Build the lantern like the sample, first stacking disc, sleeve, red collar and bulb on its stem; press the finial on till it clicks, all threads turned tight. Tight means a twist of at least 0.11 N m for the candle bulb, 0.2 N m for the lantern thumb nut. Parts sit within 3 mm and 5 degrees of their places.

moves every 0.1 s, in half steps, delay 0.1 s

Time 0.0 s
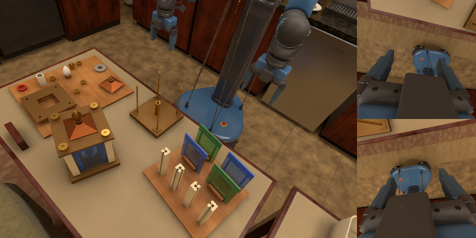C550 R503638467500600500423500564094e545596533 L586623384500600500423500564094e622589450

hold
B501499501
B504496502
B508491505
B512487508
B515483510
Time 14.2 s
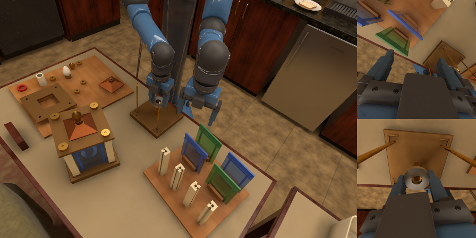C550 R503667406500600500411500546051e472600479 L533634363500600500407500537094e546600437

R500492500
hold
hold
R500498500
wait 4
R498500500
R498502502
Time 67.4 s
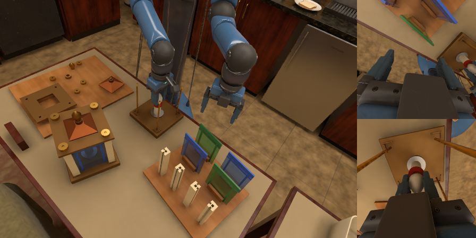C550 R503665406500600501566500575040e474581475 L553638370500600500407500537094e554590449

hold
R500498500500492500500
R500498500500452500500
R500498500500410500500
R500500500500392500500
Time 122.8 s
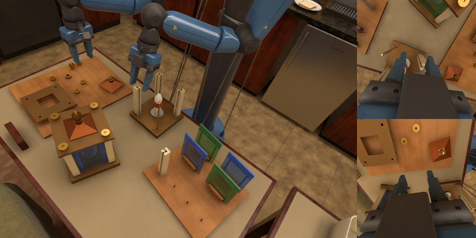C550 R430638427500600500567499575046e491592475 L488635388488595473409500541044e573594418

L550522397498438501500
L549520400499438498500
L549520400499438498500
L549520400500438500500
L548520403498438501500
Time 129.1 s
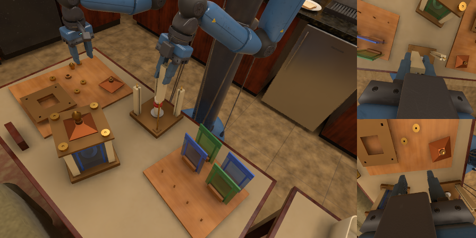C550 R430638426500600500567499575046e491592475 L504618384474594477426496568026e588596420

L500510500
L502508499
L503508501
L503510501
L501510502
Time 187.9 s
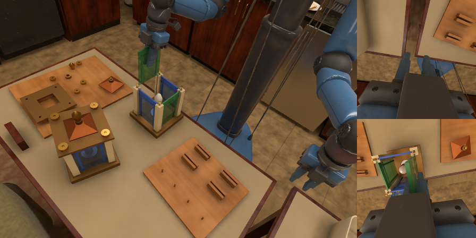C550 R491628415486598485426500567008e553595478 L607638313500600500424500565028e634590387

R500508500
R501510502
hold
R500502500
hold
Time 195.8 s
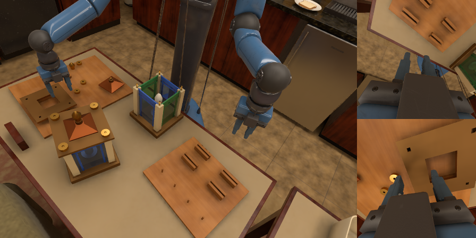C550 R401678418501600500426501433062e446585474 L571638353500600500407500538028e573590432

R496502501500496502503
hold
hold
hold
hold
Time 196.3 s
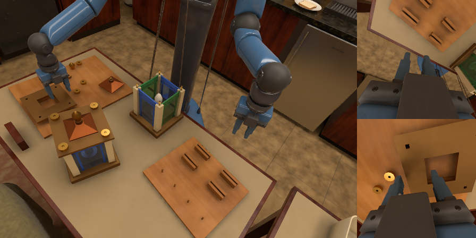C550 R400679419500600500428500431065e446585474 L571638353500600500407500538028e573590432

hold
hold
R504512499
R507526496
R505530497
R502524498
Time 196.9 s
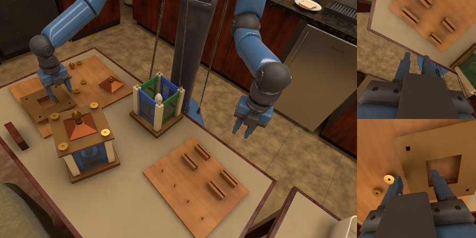C550 R401684418500600500428500431065e444583471 L571638353500600500407500538028e573590432

R500514500
hold
hold
R500498502500500500460
R500500500500500500460
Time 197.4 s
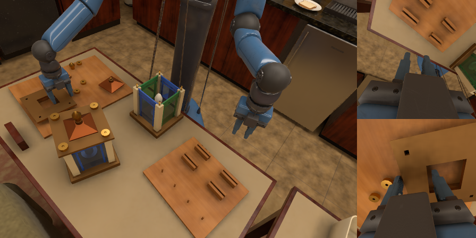C550 R401686418500600500428500431065e443582469 L571638353500600500407500538028e573590432

R500500500500500500460
R500500500500500500460
R500500500500500500460
R500500500500500500490
R500500500500500500490
R500500500500500500490
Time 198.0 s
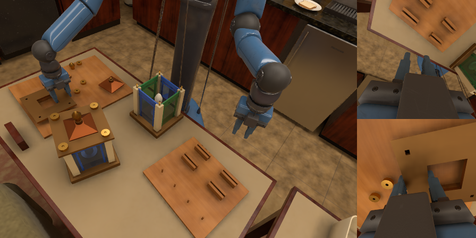C550 R401686418500600500428500431047e442582469 L571638353500600500407500538028e573590432

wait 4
R500480500
R502458500
R503434497498498502500
R508416500498496502500
R516410500498492500500
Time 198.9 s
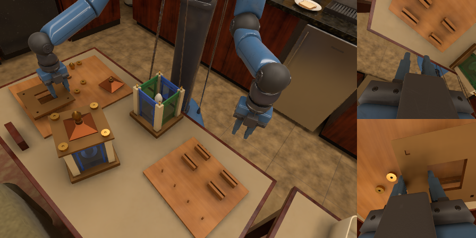C550 R402670418500600500430500429047e449587477 L570638353500600500407500538028e573590432

R524414499498488500500
R533418499500484500500
R538422497500480500500
R552426496500472500500
R567430497498466500500
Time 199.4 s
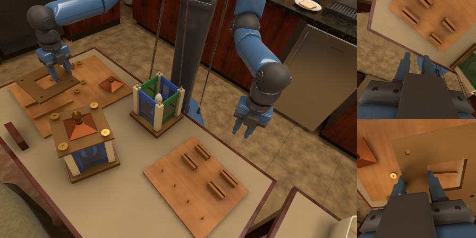C550 R412651418501600501443501418047e457592483 L570638353500600500407500538028e573590432

R584438497498458500500
R596446499500450500500
R604458497500446500500
R608470496498444500500
R612480495498444500500
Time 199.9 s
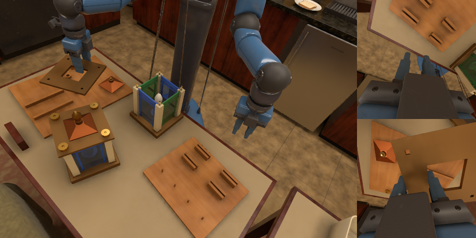C550 R441638417500600501491501400047e467594490 L571638353500600500407500538028e573590432

R612484495500444498500
R612486495500442498500
R614488497498442498500
R614488497498442498500
R612486495498442498500
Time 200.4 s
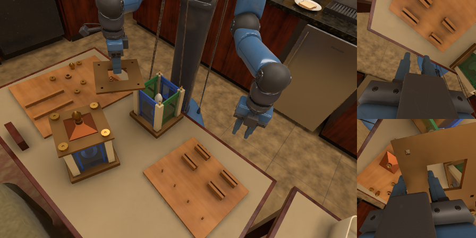C550 R468635416499600501539501408047e473595493 L571638353500600500407500538028e573590432

R608488496498446498500
R600496496498450498500
R577514497500460498500
R554530496500474498500
R528536498497486497500
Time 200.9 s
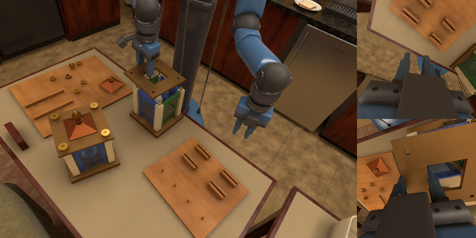C550 R492639415499600501573501432047e477595492 L571638353500600500407500538028e573590432

R510534500
R502520500
R502504500
hold
hold
hold
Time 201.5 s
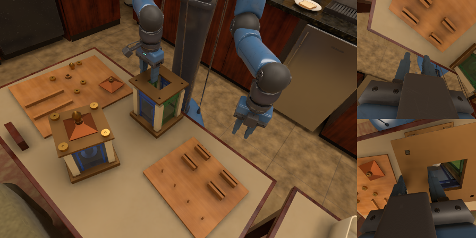C550 R492643415500600500574500432047e477595493 L571638353500600500407500538028e573590432

hold
R502500502
R502504502
R502508502
R502508502
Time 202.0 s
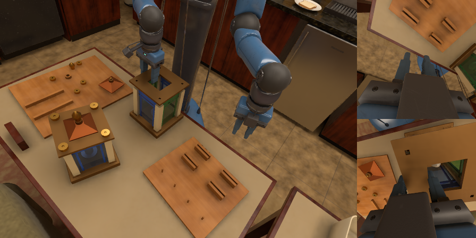C550 R493644416500600500574500432047e477595493 L571638353500600500407500538028e573590432

R500508502
R500508500
R500508500
R500506500
R500502500
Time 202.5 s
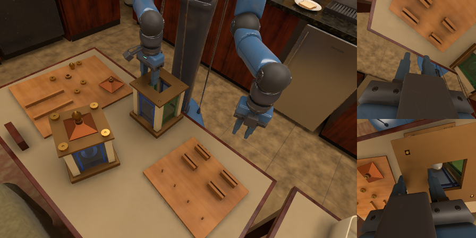C550 R493647416500600500574500432047e477595494 L571638353500600500407500538028e573590432

R500500498
R502498498
R502498500
R502498502
R502498502
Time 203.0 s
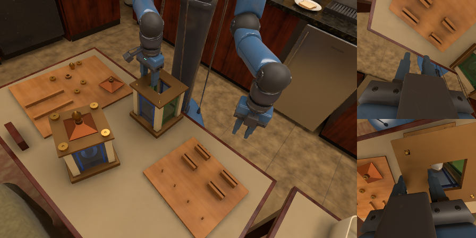C550 R493648416500600500574500432047e477595493 L571638353500600500407500538028e573590432

R500498502
R498498502
R498498500
R498500500
R500504500
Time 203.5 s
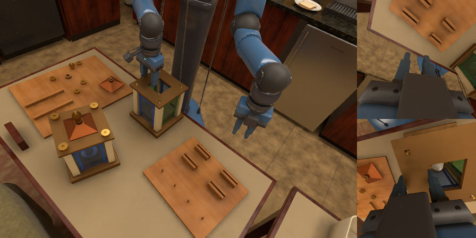C550 R493649416500600500574500433047e477595494 L571638353500600500407500538028e573590432

R502506500
R502502500
hold
hold
R500500500500500500517
hold
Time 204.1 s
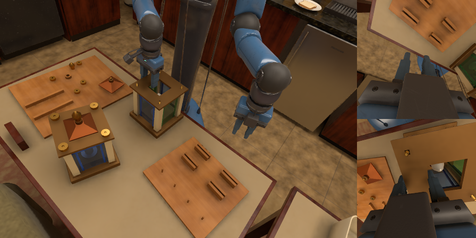C550 R493650415500600500574501433047e477595493 L571638353500600500407500538028e573590432

R500500502
hold
hold
hold
R500488500
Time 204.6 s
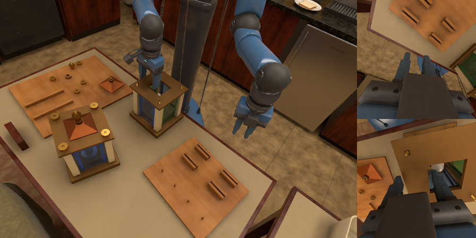C550 R493650416500600500574500432064e477595494 L571638353500600500407500538028e573590432

R500468500
R492448502
R479434505
R453450509500504500497
R421492514500506500500
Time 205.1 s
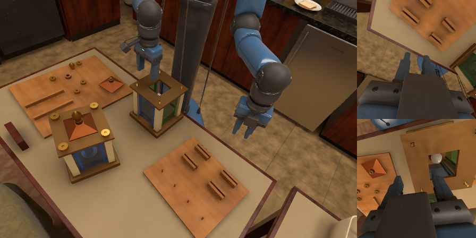C550 R488637416500600500573500432064e476595494 L571638353500600500407500538028e573590432

R400526519500508500500
R392540521500508500497
R392544521500508502494
R393546518500508502500
R395546518498508502497
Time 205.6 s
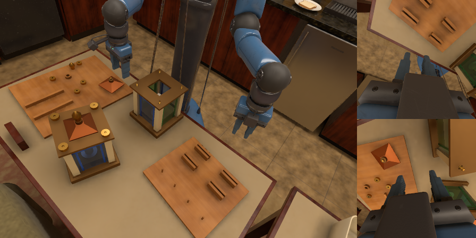C550 R459647422501600500568500426055e473596500 L571638353500600500407500538028e573590432

R395544518498508502500
R393544518500508502497
R391544519500510502500
R393548518498508502497
R395550518498508502500
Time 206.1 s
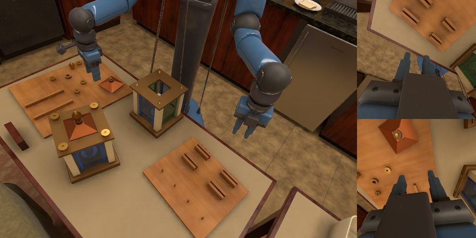C550 R430659427501600500562499421046e468596497 L571638353500600500407500538028e573590432

R409552517500508502500
R431556512
R454558506500502502500
R470558505
R484554504498502502500
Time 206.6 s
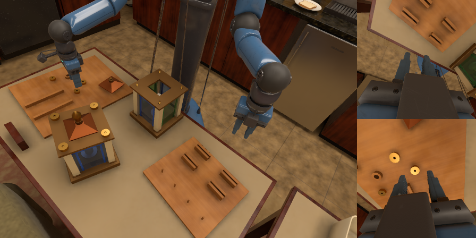C550 R413676430500600500558500419046e460594490 L571638353500600500407500538028e573590432

R492546502
R498530500
R500512500500500500500
hold
hold
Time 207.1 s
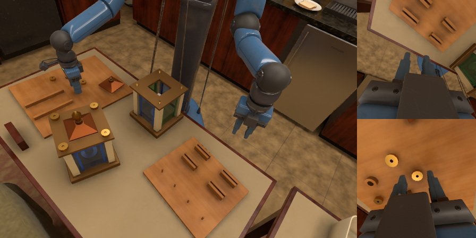C550 R412682430500600500558500418046e459593488 L571638353500600500407500538028e573590432

hold
R500510500
R500518498
R500520498
R502518500
R502510500
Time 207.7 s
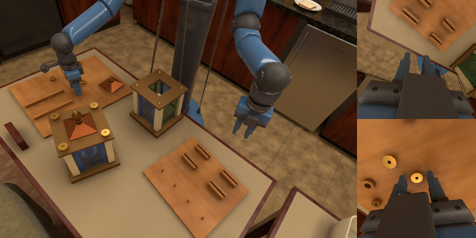C550 R412686430500600500558500418046e457592486 L571638353500600500407500538028e573590432

hold
hold
R500500502500500500460
R500500502500500500460
R500500500500500500460
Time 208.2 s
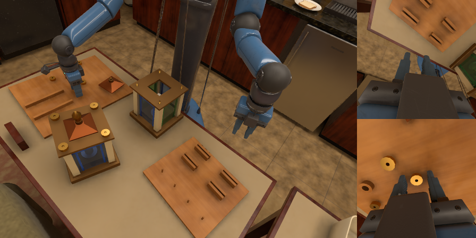C550 R413687430500600500558500418032e457592486 L571638353500600500407500538028e573590432

R500498500500500500461
hold
R500500500
hold
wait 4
R500480500
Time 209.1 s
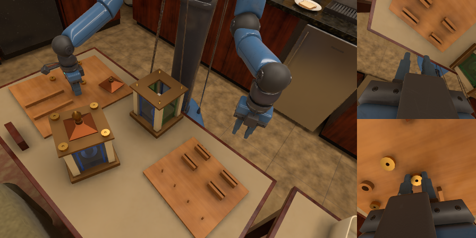C550 R413687430500600500558500418023e457592486 L571638353500600500407500538028e573590432

R502460500
R512442497500496500500
R523430495500494500500
R540426487500490500500
R559428478502484500500
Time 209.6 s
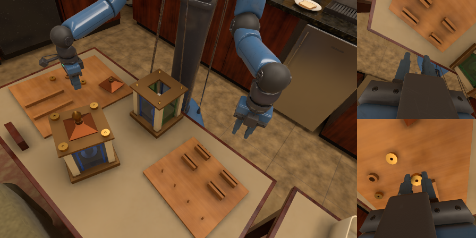C550 R416673428499600499560500420023e463594492 L571638353500600500407500538028e573590432

R576438472502478500500
R587448470500474498500
R593454468500474498500
R595454468500474498500
R595454466500474498500
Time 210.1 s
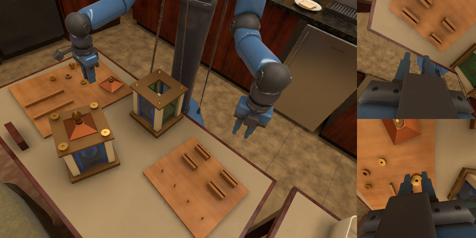C550 R438657421499600500576500435023e469595495 L571638353500600500407500538028e573590432

R593454466500474498500
R593454466502474500500
R593454466502472500500
R593454466500472498500
R593454466500474498500
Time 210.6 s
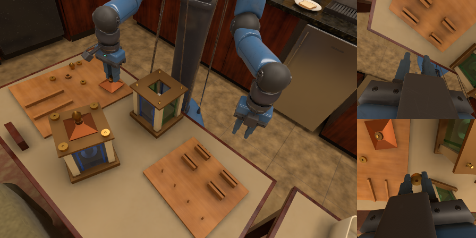C550 R463644412499600500590501457023e473595490 L571638353500600500407500538028e573590432

R586460470500476498500
R574470473500480498500
R547496483500488500500
R521518493500494500500
R506518499
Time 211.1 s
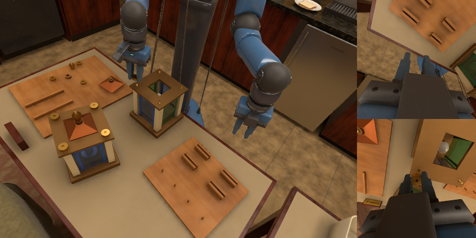C550 R482638405499600500596501473023e476593484 L571638353500600500407500538028e573590432

hold
hold
hold
hold
R500504500502500500500
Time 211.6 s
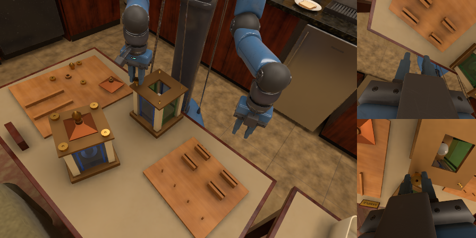C550 R482640405500600500596500473023e476593484 L571638353500600500407500538028e573590432

R498508500
R498508500502500500500
R500510500
R500510500
R500510502
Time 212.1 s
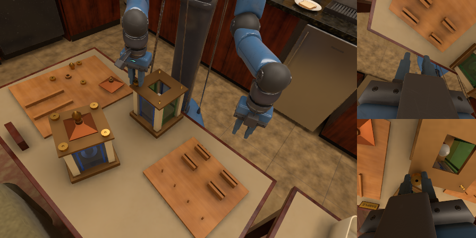C550 R482643405500600501596500473023e476593483 L571638353500600500407500538028e573590432

R500510502
R500508500
hold
hold
R500502500500508500500
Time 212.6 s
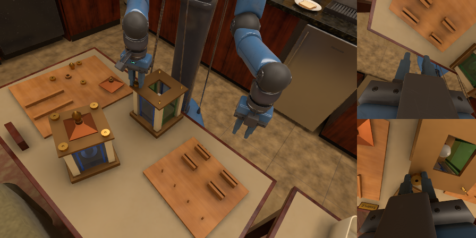C550 R482644405500600501596500473023e476593484 L571638353500600500407500538028e573590432

R500502500500546500500
R500502500500588500500
R500502500500608500500
R500502500500612502500
R500502500502614502500
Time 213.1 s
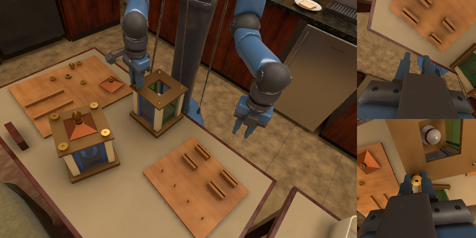C550 R482644405501600501552500414023e476593484 L571638353500600500407500538028e573590432

R500502500502614500500
R500502500500612502500
R500502500500612502500
R500502500502614502500
R500502500502614500500
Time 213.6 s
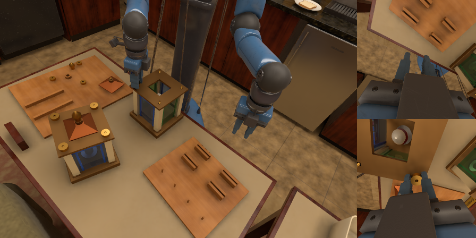C550 R482644405500600501450501413023e476593484 L571638353500600500407500538028e573590432

R500502500502612500500
R500502500502612502500
R500502500502612502500
R500502498500612500500
R500502498500612500500
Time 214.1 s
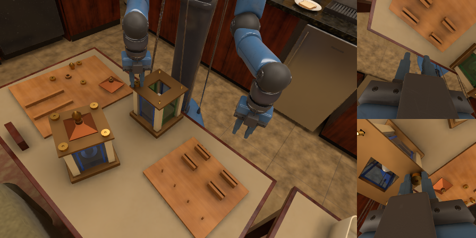C550 R482644405501600501401501511023e476593484 L571638353500600500407500538028e573590432

R500502498500614502500
R500502498500614502500
R500502498502612500500
R500502498500612500500
R500502498500614502500
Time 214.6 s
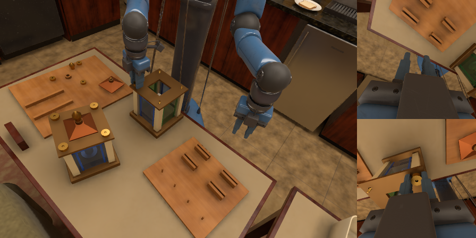C550 R482644405501600501451500587023e476593484 L571638353500600500407500538028e573590432

R498502500502612502500
R498502500502612502500
R498500500502614502500
R498500500502612502500
R498500500502612502500
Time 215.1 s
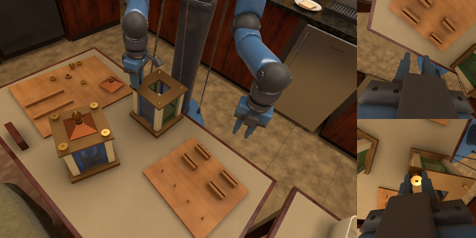C550 R482644405501600500552499585023e476593484 L571638353500600500407500538028e573590432

R500500500502604502500
R500500500502564502500
R500500500502522500500
hold
hold
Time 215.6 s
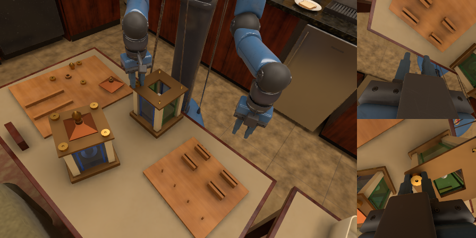C550 R482644405501600500587499549023e476593484 L571638353500600500407500538028e573590432

R498500500500500500511
hold
hold
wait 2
R500500500
R502500500500474500500
